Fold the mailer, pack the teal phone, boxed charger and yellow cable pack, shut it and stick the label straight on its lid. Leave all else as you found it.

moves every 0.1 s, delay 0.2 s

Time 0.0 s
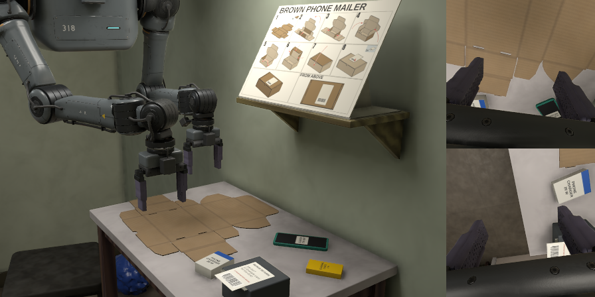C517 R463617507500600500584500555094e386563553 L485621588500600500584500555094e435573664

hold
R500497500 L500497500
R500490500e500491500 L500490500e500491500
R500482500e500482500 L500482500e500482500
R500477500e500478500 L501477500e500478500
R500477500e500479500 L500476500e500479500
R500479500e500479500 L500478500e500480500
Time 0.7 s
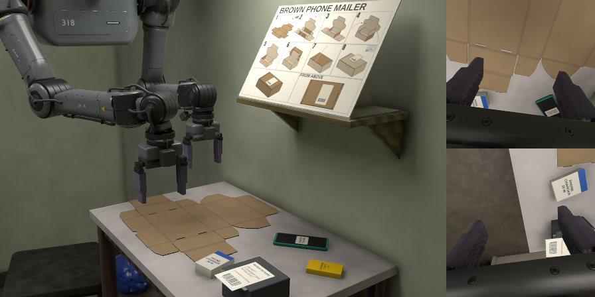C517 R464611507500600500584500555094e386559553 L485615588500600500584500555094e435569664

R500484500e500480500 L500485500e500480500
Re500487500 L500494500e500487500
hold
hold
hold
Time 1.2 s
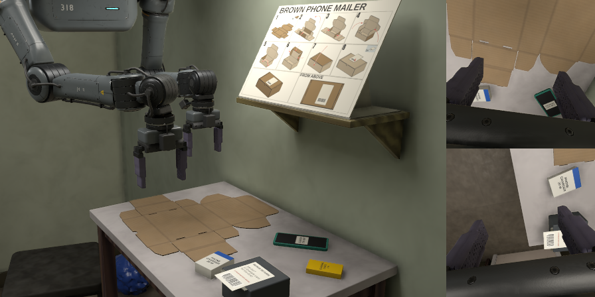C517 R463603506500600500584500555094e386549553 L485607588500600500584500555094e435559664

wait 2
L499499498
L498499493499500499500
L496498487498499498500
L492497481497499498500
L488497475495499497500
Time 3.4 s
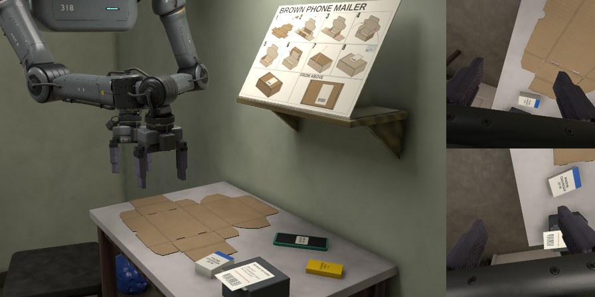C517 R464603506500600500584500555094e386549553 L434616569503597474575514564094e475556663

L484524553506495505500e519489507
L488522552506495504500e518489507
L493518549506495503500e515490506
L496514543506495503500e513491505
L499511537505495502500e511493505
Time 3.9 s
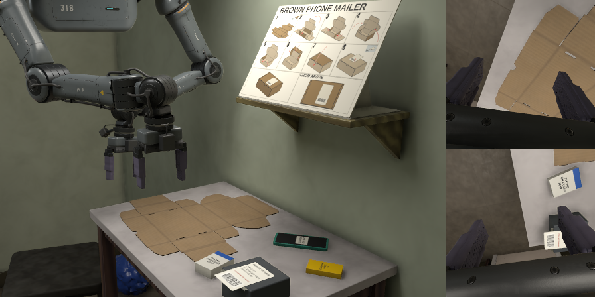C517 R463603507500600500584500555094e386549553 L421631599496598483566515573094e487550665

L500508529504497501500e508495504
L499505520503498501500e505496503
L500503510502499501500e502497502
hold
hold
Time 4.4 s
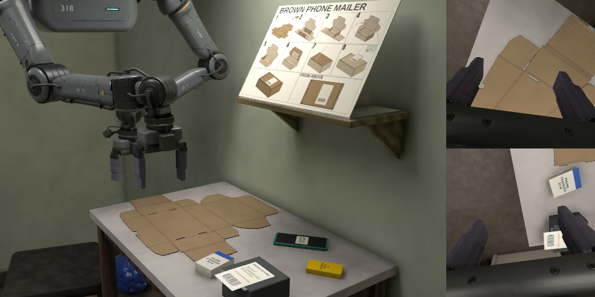C517 R463603507500600500584500555094e386549553 L420636617494599491560511579094e493547667

hold
hold
R497503498
R490509496498501500500
R480516493496501500500
R471523492495501499500
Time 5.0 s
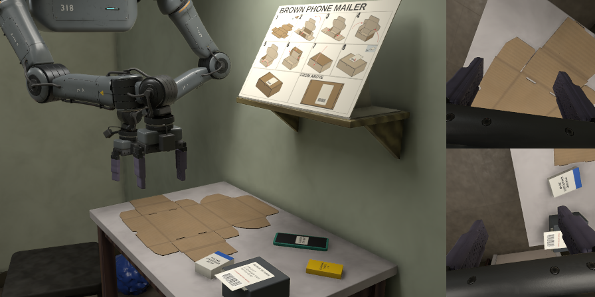C517 R463604506500600500584500555094e385549553 L420637618494599492560510580094e493546668

R462529491494501499500
R454533494494500499500e454517503
R448534498494498498500e446515504
R442534504494496498500e439512506
R439533514496495499500e435508508
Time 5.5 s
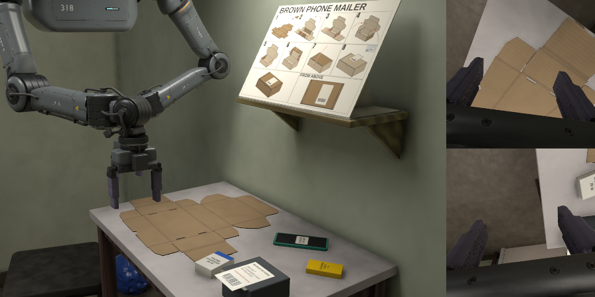C517 R446617503501600490585504553094e368557554 L420637618494599492560510579094e493546668

R437530523498493499500e433503510
R437525531500492498500e432497510
R438521540503491498500e434490510
R440516547505489499500e438485509
R443510551507489500500e444481507
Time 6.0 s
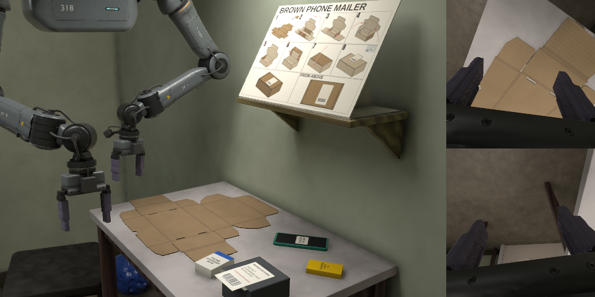C517 R412633512506599484578506562094e332560559 L420637618494599492560511579094e493546668

R447505552509490501500e452480505
R452501549509491501500e459479504
R459499544509492501500e467481502
R467497537508494501500e476484501
R477497526506496501500e484488500
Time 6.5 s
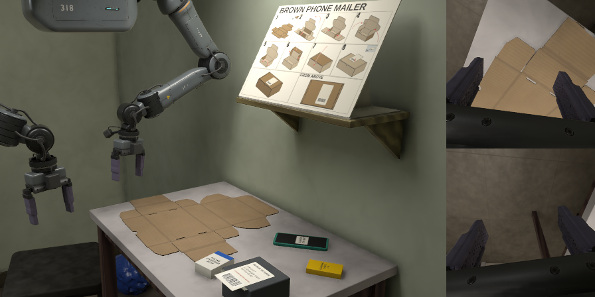C517 R382638540508600498565496576094e302549562 L420637618494599492560511579094e493546668

R487498515504498501500
R495499506502499501500
hold
hold
hold
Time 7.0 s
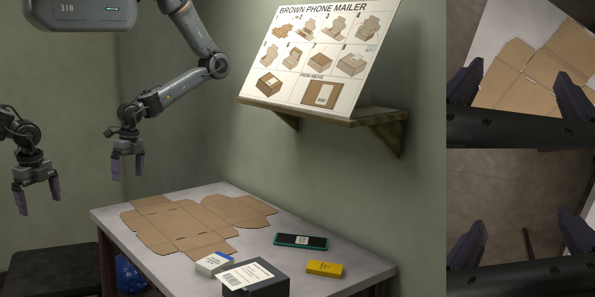C517 R371637553506599508560490580094e294543563 L420637618494599492560511579094e493546668

hold
B501500504
B502499511
B503497520
B505496529
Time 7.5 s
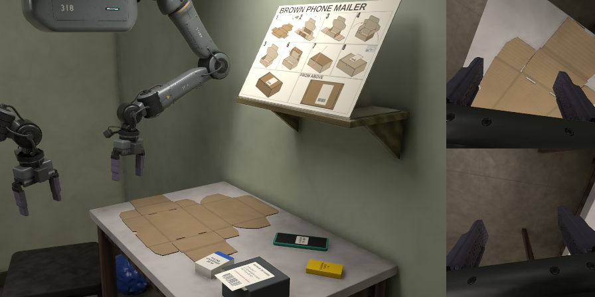C517 R372637552506599509559490580094e294544562 L420637618494599492559510580094e493546668

B507495537
B508495545
B509494552
B511493559
B512492564
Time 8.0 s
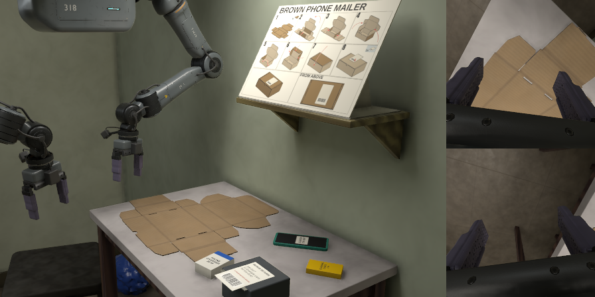C517 R380637547505599509549490586094e302544547 L420637617495599491550511586094e486546676

B512492569
B513492573
B514491577
B515491579
B515491581
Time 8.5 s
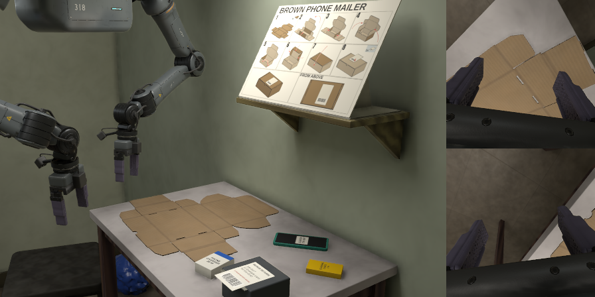C517 R398637538503599510526490596094e323544519 L420637617497599490526510596094e470546690

B515491581
B514491581
B514491579
B514491577
B514491574
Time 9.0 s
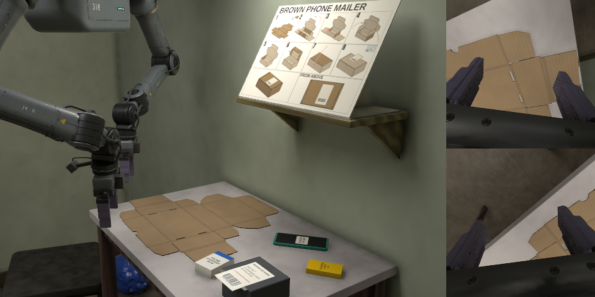C517 R426637534499599510493490599094e358544494 L420637615501599490493510599094e445546701

B513492570
B511493564
B510493558
B509493552
B508494545
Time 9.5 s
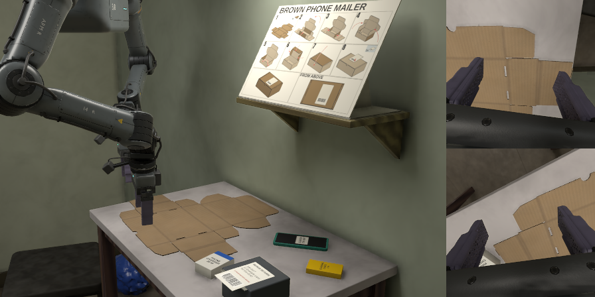C517 R446637538497599510469490594094e394544481 L421637615503599490469510594094e421546704

B507496538
B505497530
B504498521
B502498512
hold
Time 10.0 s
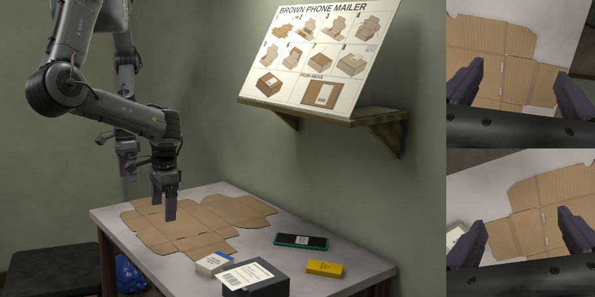C517 R460637543495599509453490588094e416544478 L421637615505599491453510588094e407546702

hold
hold
hold
hold
R500514501500499500460 L499513500500499500460
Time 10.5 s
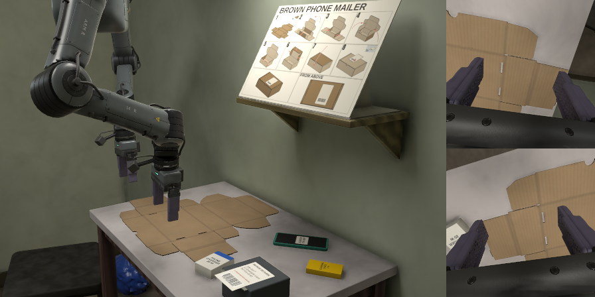C517 R460637543495599509452490587094e419544477 L421637614505599491452510587094e406546702

R501527502499499499460 L499527500501499501460
R501531503499499499460 L499532500501499501460
R501531502499499499500 L499531500501499500500
R502531502499499499500 L499531501501499500469e504508486
R501531502499499499466 L499531500e505509486
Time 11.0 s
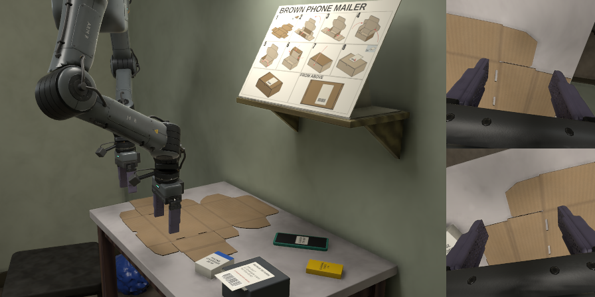C517 R461648544495600508450491586091e420546480 L421648614504600492451509586074e405549698

R501531502 L501531499500499500500e503509485
R500529501 L500529499e502508485
R499521500 L500521500
R500512501 L500512499
R499508501 L500508499
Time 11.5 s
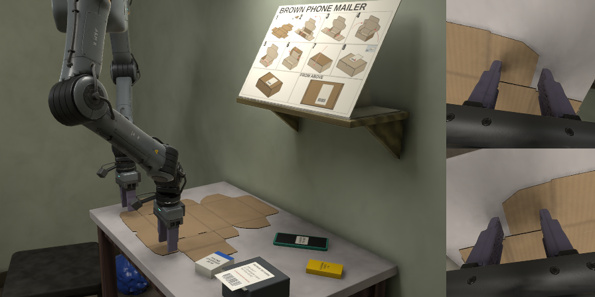C517 R461665545496600507449492586050e424551487 L420665614504600493449508586050e407554690

R499506502 L500506499
L501504500
L501504500500500500500
hold
R499503501
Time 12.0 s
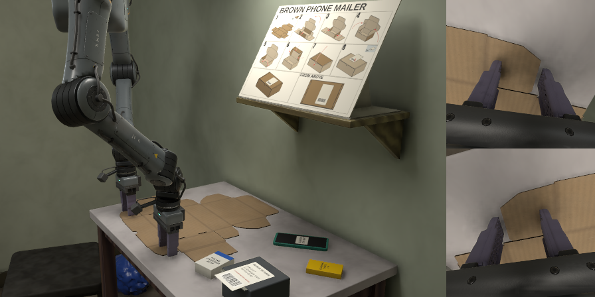C517 R461667545497600506449493586050e425552489 L420667614504600494449507586050e407555687

hold
R498502503 L502502498
R496501506 L503501496
R495500508 L505500493
R495498508 L506498491
R496492505 L505492493
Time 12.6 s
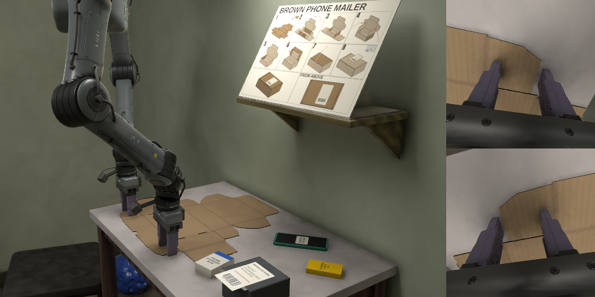C517 R460667546497600505449494586050e425552489 L421667613503600495449506586050e407555686

R495486507 L505485492
R494483509 L506482491
R493483511 L507482489
R491484513 L508483488e504499503
R492487511 L507485489e505499503
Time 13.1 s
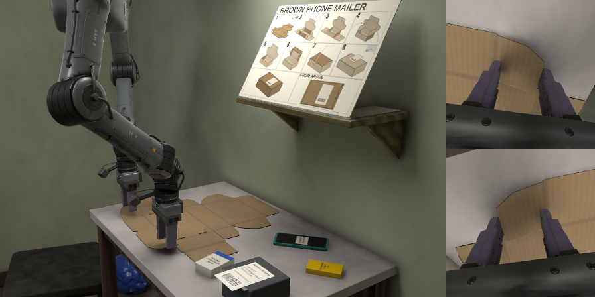C517 R460661548497600505450494586051e423551487 L422662612503600495450506586051e407555687

R498492500505499503500 L501490499495500497500
R506500488508499505500 L493499512492500496500
R509518484506500504500 L490518517494500497500
R506533491504500502500 L494533510496500497500
R499525503503500502500 L502525496496500498500
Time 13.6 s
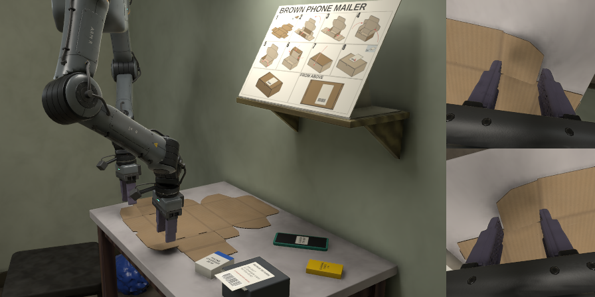C517 R461658546493599511450487585050e422549485 L421658613506599489450513586050e407552693

R493506512504500502500 L507506488496500498500e505504492
R492490514505500502500 L509490487495500497500e505499501
R492481510505500503500 L508481487494500496500e502496508
R490478514505500503500 L510477484495499497500e502497506
R488480517504500503500 L512479481496499498500
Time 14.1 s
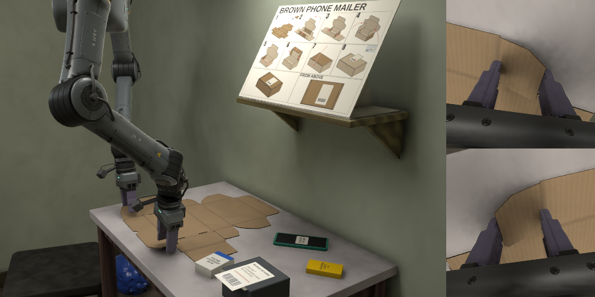C517 R460663548490598518451479584051e423551488 L422663612510598482451521585051e407553691

R486484520 L514483478
R485489523 L515488477
R485495523 L514494477
R485502523 L514501477
R487509521 L513509478
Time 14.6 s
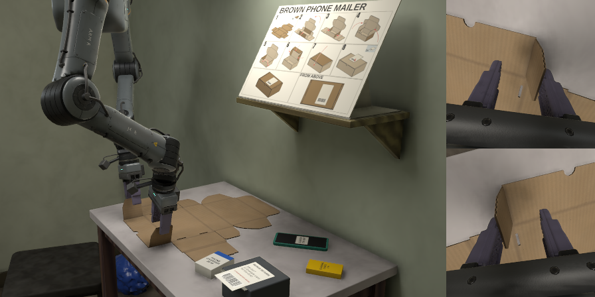C517 R454654558487597522451474584050e420551488 L428654602513597478451525583050e409553691

R488514519 L512514481e509509478
R492517514 L508517486
R494518510 L506518491
R496516506 L503516495
R498510503 L501510498
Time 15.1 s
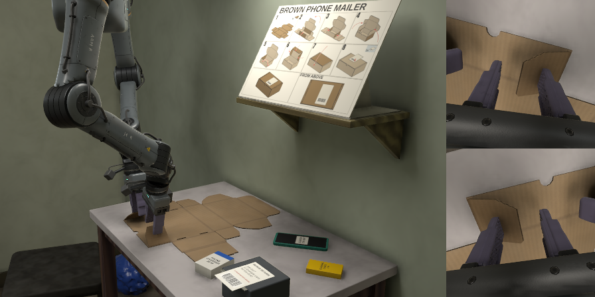C517 R448660568487597522451474583050e418554495 L434660591513597478451526583050e412558680

R502493498498500499500 L499494502502500501500
R504478493496500497500e499494486 L496478506504500502500
R506471489495500497500 L494471510505500503500
R508471487495500497500 L492470513505500503500e496493518
R509473486496500497500 L491473515505500503500
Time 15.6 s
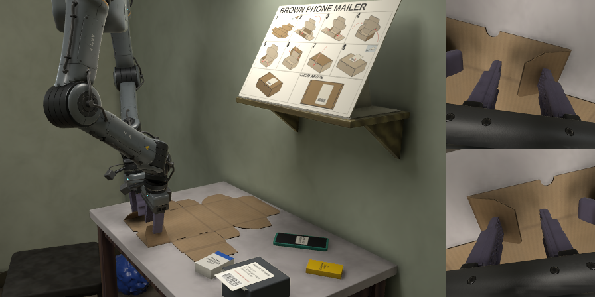C517 R448657567490598518451479584050e418554494 L433657592511598482450521584050e412558678

R510477484497500498500 L491477516504500502500
R510483483498500499500 L490483516
R509489485 L490489516
R505495492 L494495510
R502499497
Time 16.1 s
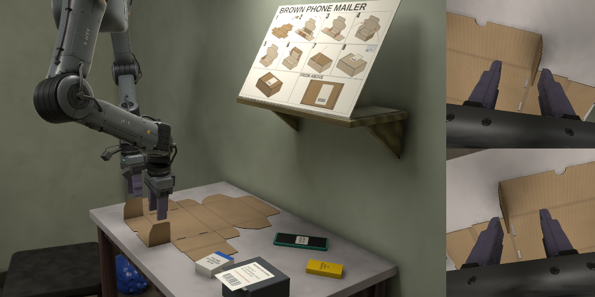C517 R453645559493599512450486585050e417550487 L428645601507599488450514585050e409554688

hold
hold
R521506506499500500500 L515506515501500501500
R542511511 L531511531e499495510
R553512516499500499500 L539512540502501501500
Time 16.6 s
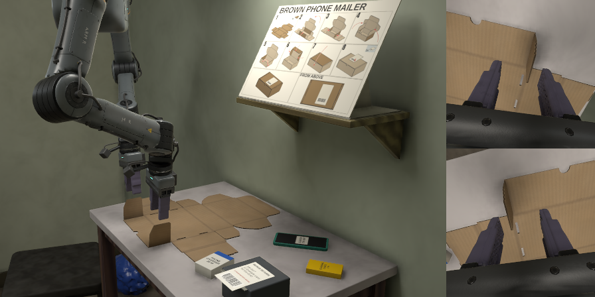C517 R455644557493599512450486585050e417549486 L428644603507599488450514585050e408553691

R550512513498500499500 L537512538
R548512512498500499500 L533513535501500501500
R549512513498500499500 L536513538502500501500e512496506
R550512514 L537512538e516496506
R549512513499501499500 L536512536501500501500e516497504
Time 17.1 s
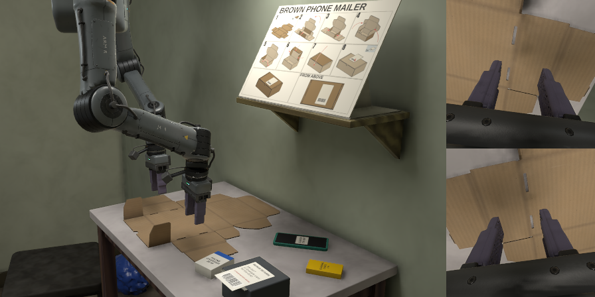C517 R479651563494599509450489586050e432557501 L446651621505599490450511586050e409551695

R542514511499501499500 L530515531501500501500e516499500
R534517509499500499500 L525518525
R520522505499500499500 L515523515501500500500
R507525503 L506525505
R499520500 L500519497
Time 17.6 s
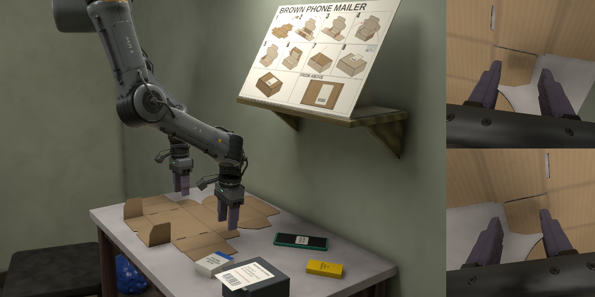C517 R505660570496600507450492586050e452558516 L465660640504600493450509586050e417550696

R498511501 L501510498
R499503504 L503504498
R497501505 L503501496
R496500505 L503500493
R496499505 L503499493
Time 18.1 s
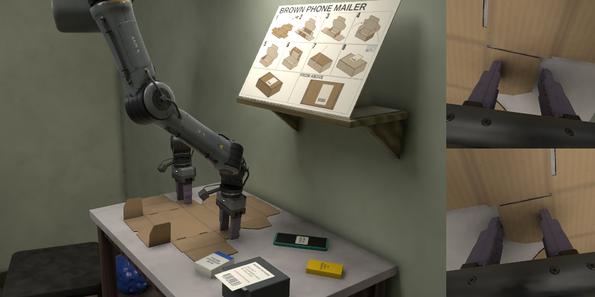C517 R505667572496600507450492586050e456557522 L466667639504600493450508586050e420552691

R496493506 L504493493
R495486507 L505485492
R495483509 L506482491
R493484511 L506482489
R492485513 L507483487
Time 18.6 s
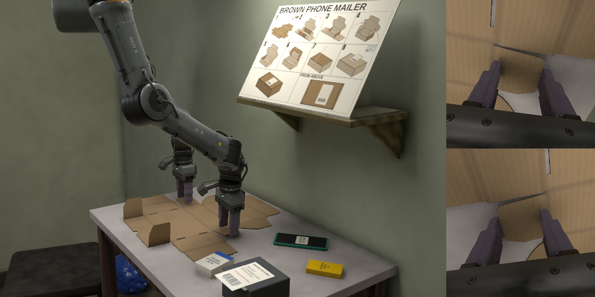C517 R504663572497600505451494587051e454558521 L467663638503600495450506586051e420552691

R492487512 L506485488e503498503
R499492500505499503500 L500490499495500497500
R506500488507499504500 L493499511492500496500
R508519484506500504500 L489519516494500497500
R506533490504500502500 L494533510496500498500
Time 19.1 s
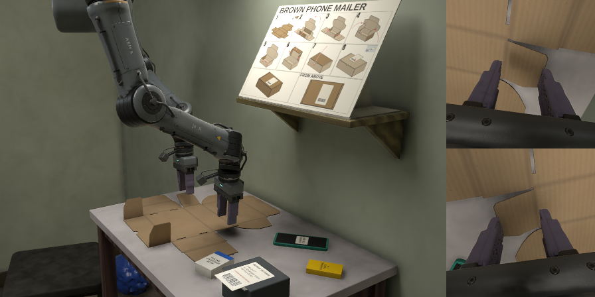C517 R503656574496600507450491586050e451559519 L468656636505600493450509586050e419550694

R499524502503500502500 L502525496497500498500
R493506513504500502500 L507506487496500497500
R493490515505501502500 L508489487495500497500
R493481511505500503500 L507481488494500496500
R490478514505499503500 L510477484495500496500
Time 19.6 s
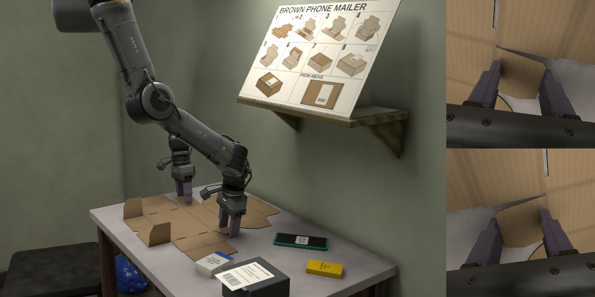C517 R504666573491598516451482585051e456557522 L467666638509598484451518585051e417551694

R488481517504500502500 L511479481496500498500e504498503
R486485520 L513483477
R485489522 L514488475
R486495522 L513494476499500499500
R486502523 L514501477
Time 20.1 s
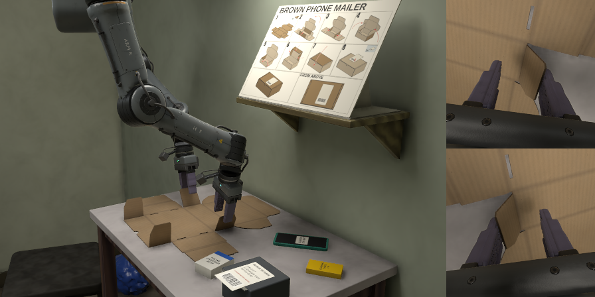C517 R500655581488597522452475584050e451559521 L472655630512597478452525584050e417549696

R486509522 L513509479
R488514519 L511514481
R491517514 L508517485
R494518509 L505518490
R496516506 L503516494
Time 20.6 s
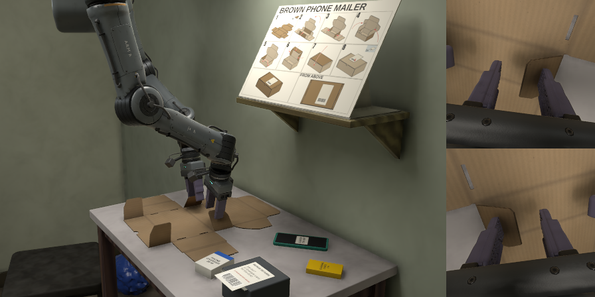C517 R493658592487597522452475584050e449560527 L478658618513597478452526584050e423554686

R499510503 L501510498
R502493498498500499500 L499494503502500501500e503498504
R504478494496500498500e495501486 L496478507504500503500
R506471489496500497500 L494471511505500503500
R508470486495500497500 L492470512505500503500
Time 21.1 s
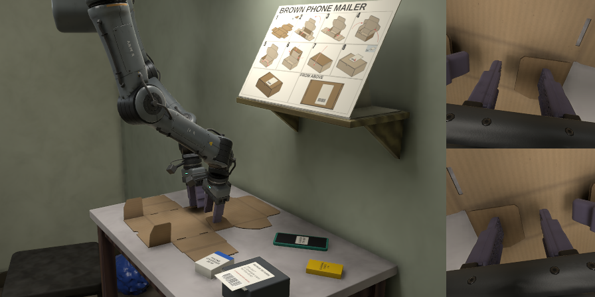C517 R492661594488597520452477585050e450560530 L479661617512597480451523584050e426555682

R508473485495500498500 L490473515504500503500
R510476485496500498500 L491476517504500502500
R510483484 L491483517
R509490484 L491490514
R506495490 L494495509
